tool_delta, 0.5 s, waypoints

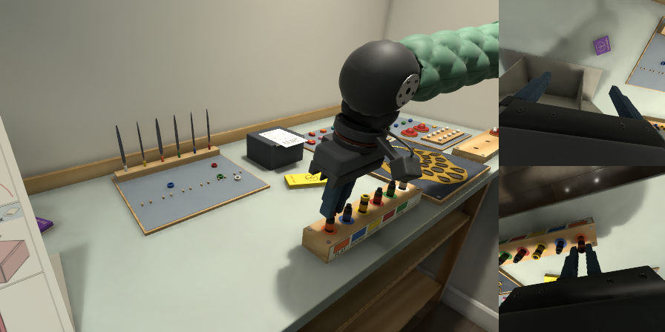R 133 266 386, -10 99 14, -81 0 -58, 15. L -427 112 335, 0 100 0, 81 0 58, 110. Base. Camera 349, 0 45 90, 100 1 0

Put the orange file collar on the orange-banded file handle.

R501500506500500500494 L500500500500500500500 B500500500
